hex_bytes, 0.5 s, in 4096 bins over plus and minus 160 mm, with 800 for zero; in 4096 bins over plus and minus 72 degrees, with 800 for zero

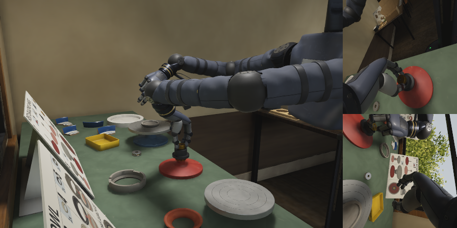R -114 225 1131, -66 75 6, -16 -7 -98, 44, tips 15 17 124, 24 76 125, 6 76 125, -10 41 65, -22 39 59. L 34 338 916, 0 100 0, -65 0 -76, 20, tips 11 -29 124, 24 -63 125, 6 -64 125, -10 -43 56, -22 -42 51. Base. Camera 434, 0 24 97, 100 0 0

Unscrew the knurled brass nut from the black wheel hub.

8008008008008008008BF8008008008008008008008008008008008008008008007FD7FC7FE7F9806757F0980B81B81A7FA7F280B7FE7F0808800800800800800800800800800
